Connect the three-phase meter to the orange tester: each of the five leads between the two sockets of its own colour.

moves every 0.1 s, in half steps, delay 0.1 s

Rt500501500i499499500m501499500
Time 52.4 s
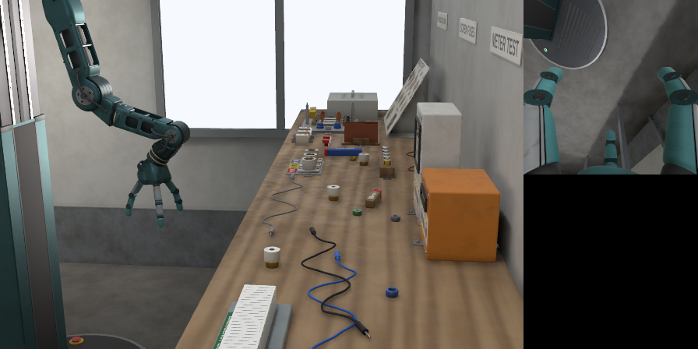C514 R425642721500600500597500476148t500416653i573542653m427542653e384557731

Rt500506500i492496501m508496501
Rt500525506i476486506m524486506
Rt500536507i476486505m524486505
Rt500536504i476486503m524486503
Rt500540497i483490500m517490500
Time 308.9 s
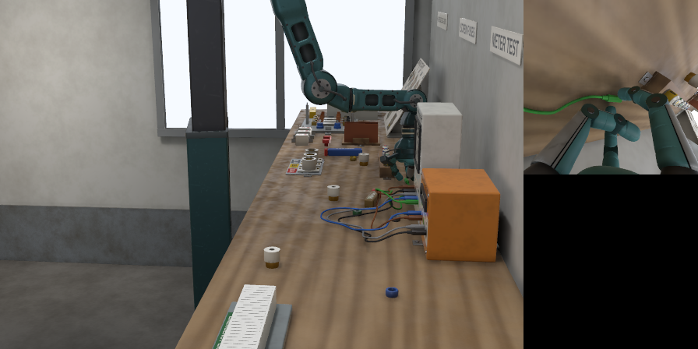C514 R606625740503587550505450587032t500530606i518511652m481511653e540554722

hold
hold
hold
hold
Ri485491495m515491495
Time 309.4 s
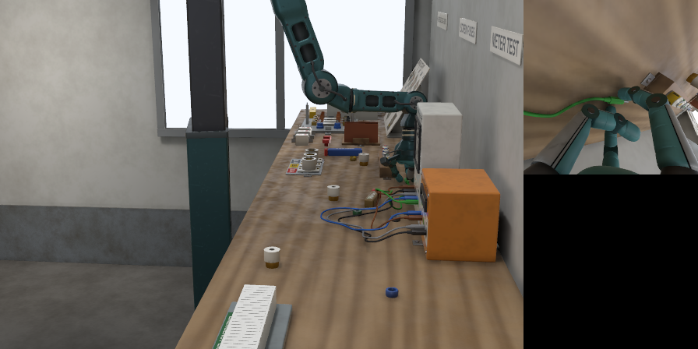C514 R606626739503587550505450587032t500530606i518511652m481511653e541554722

Ri480488488m520488488
Ri480489487m520488487
Ri481489486m519489486
Ri481489486m519489486
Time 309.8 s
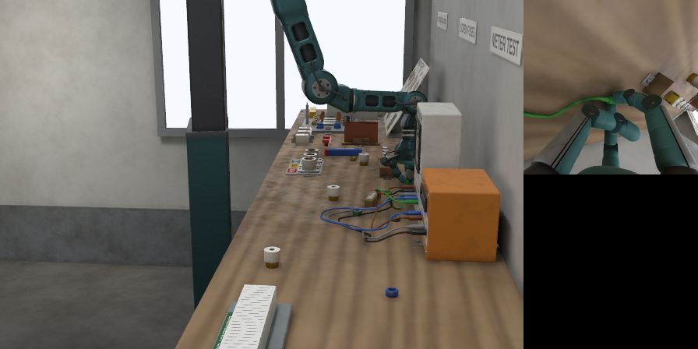C514 R606626739503587550505450587020t500530606i511506649m489506650e541554722

hold
hold
hold
Rt500499499
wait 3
R500490500
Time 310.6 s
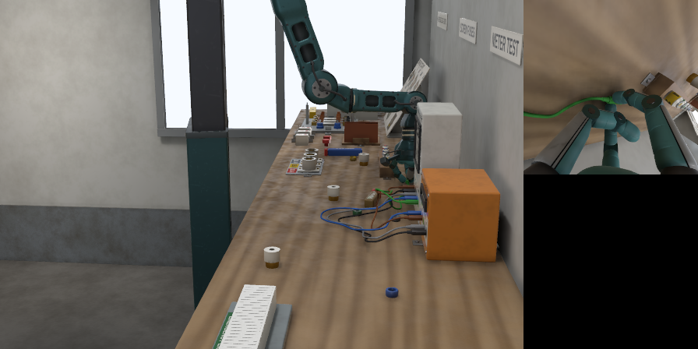C514 R606626739503587550505450587019t500529605i511506649m489506650e541554722

R500476500
R497462501
R497454501
R500460500
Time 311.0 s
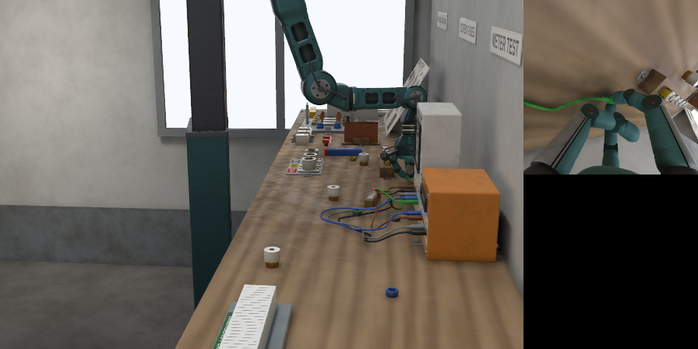C514 R606621739503587550505450587019t500529605i511506649m489506650e539554722

R500470500
R500484500
hold
hold
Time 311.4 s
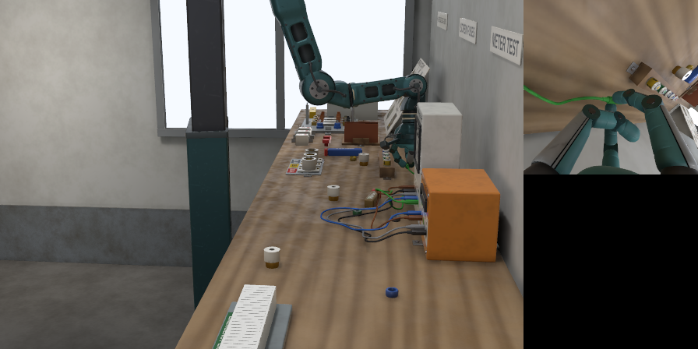C514 R606615740503587549505450587019t500529605i511506649m489506650e539555722

hold
R497490492500508500500
R490478483501518498500
R483468474501528496500
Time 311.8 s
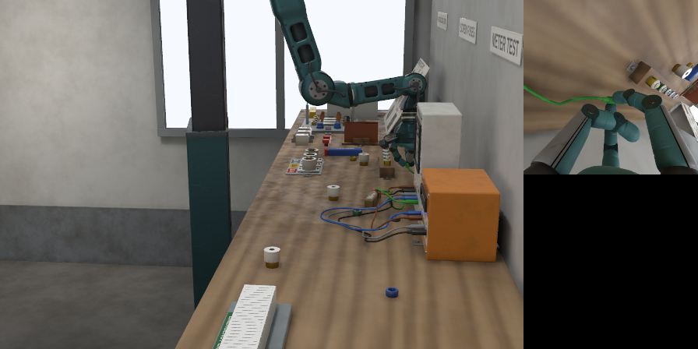C514 R605613738505587549508450586019t500529605i511506649m489506650e538555722

R478462468503534493500
R475464466504536491500
R475468466503536488500
R475474466503536488500
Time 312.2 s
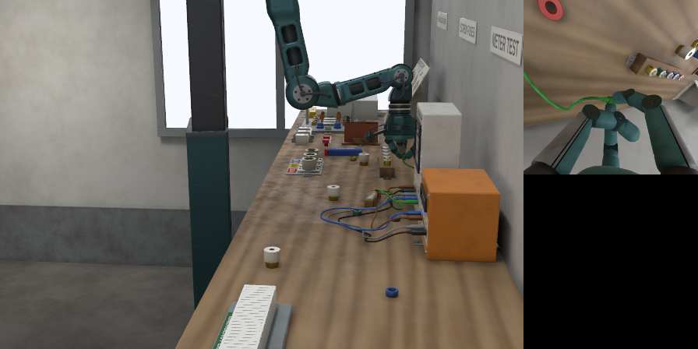C514 R601606731523585548527447581019t500529605i511506649m489506650e529557721

R475478466504536491500
R473480465506536491500
R471482465505536493500
R469484464502536494500
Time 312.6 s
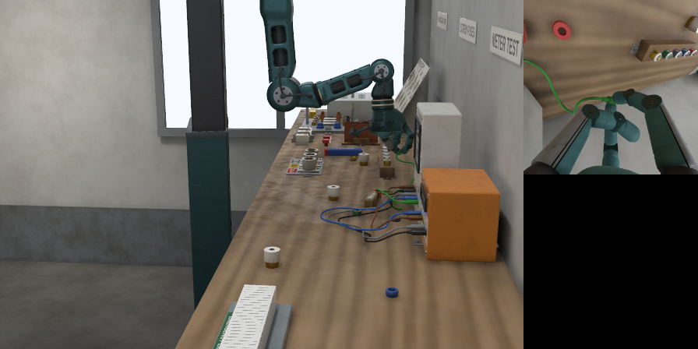C514 R596600723542581541544442569019t500529605i511506649m489506650e517558721

R468484466504536495500
R467486463504536495500
R466486461503538497500
R465488458503538499500
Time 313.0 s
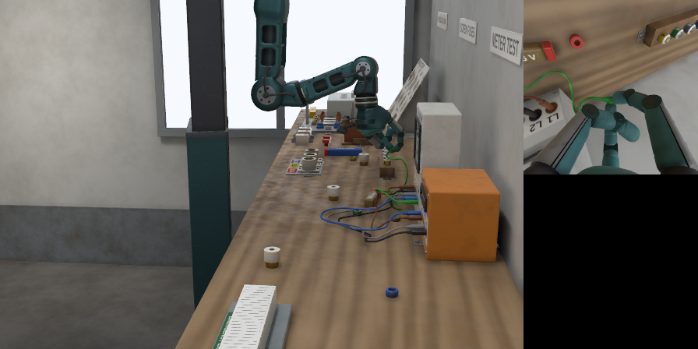C514 R589597715555578530559439553019t500529605i511506649m489506650e507558723

R463492457502538501500
R461498452503538503500
R457504446503536503500
R454508443502536505500
